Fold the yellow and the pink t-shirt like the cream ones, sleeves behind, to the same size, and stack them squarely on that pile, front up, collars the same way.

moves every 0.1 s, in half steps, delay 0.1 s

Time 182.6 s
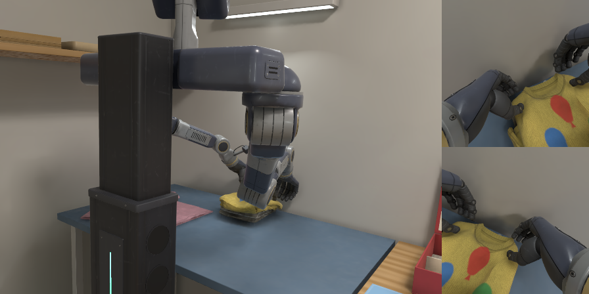C509 R561608607478596518561500579030t515524625i521570625m504569625r487570621l472572609e529572504 L534607627522596484439501421029t515476624i521431626m504431625r487430622l472428610e437532587

R500510496 L500508496
R500510496 L500508496
R500510496 L500510498
R500510496 L500510498
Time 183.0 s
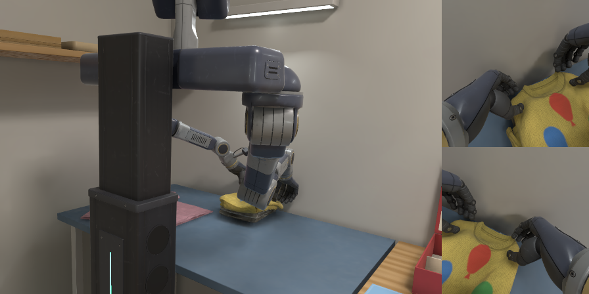C509 R561610606478596518561499579030t515524625i521570625m504569625r487570621l472572609e529573503 L534610627522596484439501421030t515476624i521431626m504431625r487430622l472428610e437533587

R500512496 L500508496
R500516498 L500510496
R500498498 L500498498
Rt499499500 Lt499501501
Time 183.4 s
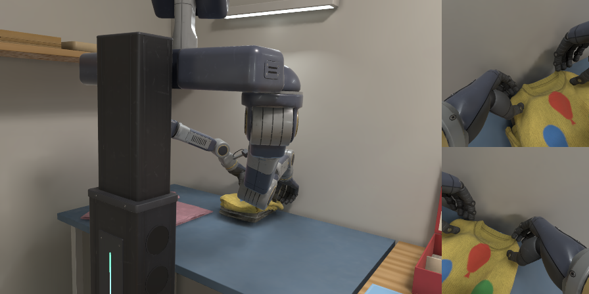C509 R561610606478596518561500579029t516525624i521570625m504569625r487570621l472572609e529572503 L533610627522596484439501421029t516475624i521431626m504431625r487430622l472428610e437534587

hold
Lt498501501
hold
hold
